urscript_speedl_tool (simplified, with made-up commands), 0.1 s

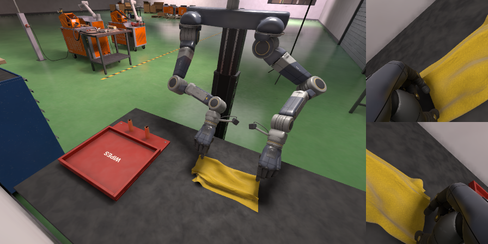R 118 597 557, -5 100 -8, -49 -9 -87, 17, tips 15 24 124, 15 70 126, 6 43 74, -10 40 66, -22 39 60. L 336 598 443, -4 100 -8, 49 9 87, 17, tips 15 -24 124, 15 -70 125, 6 -43 74, -10 -40 66, -21 -39 60. Base. Camera 654, 2 59 80, 100 -3 0

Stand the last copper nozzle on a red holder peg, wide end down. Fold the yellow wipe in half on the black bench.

right: speedl(in_tool([0.004, 0.196, 0.021, 0.52, -0.02, 0.00]), a=5)
right: rq_move(209)
right: set_thumb([0.000, 0.000, 0.000])
right: set_index([0.000, 0.000, 0.000])
right: set_middle([0.000, 0.000, 0.000])
right: set_ring([0.000, 0.000, 0.000])
right: set_little([0.000, 0.000, 0.000])
left: speedl(in_tool([-0.015, -0.167, 0.024, -0.65, 0.00, 0.00]), a=5)
left: rq_move(209)
left: set_thumb([0.000, 0.000, 0.000])
left: set_index([0.000, 0.000, 0.000])
left: set_middle([0.000, 0.000, 0.000])
left: set_ring([0.000, 0.000, 0.000])
left: set_little([0.000, 0.000, 0.000])
set_base([0.000, 0.000, 0.00])
